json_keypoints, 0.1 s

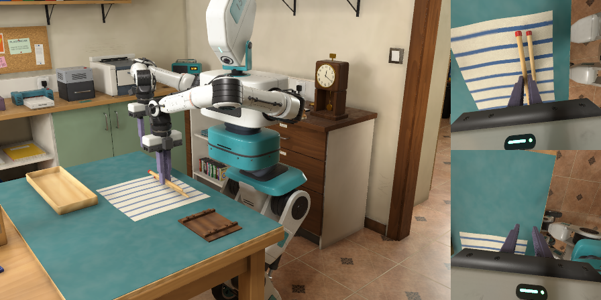R 309 -260 895, 0 0 -100, -100 6 0, 36. L 390 -24 835, 0 1 -100, -100 6 0, 11. Base. Camera 1140 1180 1414, -62 -72 -32, -76 65 -1
{"right": {"points": [308.8, -260.1, 1014.6, 336.7, -261.6, 894.7, 281.3, -258.4, 894.6]}, "left": {"points": [390.2, -24.8, 954.9, 374.7, -22.8, 834.9, 405.8, -24.6, 834.9]}, "base": [0.0, 0.0, 0.000]}

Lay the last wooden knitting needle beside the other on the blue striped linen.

{"right": {"points": [308.9, -259.6, 1014.4, 336.6, -261.0, 894.4, 281.2, -257.8, 894.3]}, "left": {"points": [389.0, -28.6, 933.9, 374.7, -27.6, 813.9, 403.7, -29.3, 814.0]}, "base": [0.1, 0.0, 0.000]}
